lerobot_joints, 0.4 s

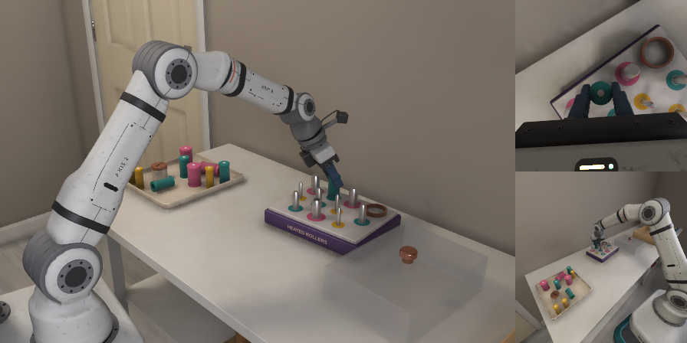R joints -7 32 87 -18 36 -144, 743 46 98, 45 -13 -88, -27 -96 0, 31. Torso joints 333. Camera -99 -916 676, 49 77 -40, 84 -54 -1
{"j1.pos": -7.3, "j2.pos": 32.2, "j3.pos": 86.7, "j4.pos": -18.1, "j5.pos": 36.3, "j6.pos": -144.5, "grip.pos": 28, "t1.pos": 332.9}

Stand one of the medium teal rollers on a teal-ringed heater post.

{"j1.pos": -7.3, "j2.pos": 32.2, "j3.pos": 86.8, "j4.pos": -18.0, "j5.pos": 36.2, "j6.pos": -144.5, "grip.pos": 42, "t1.pos": 332.8}
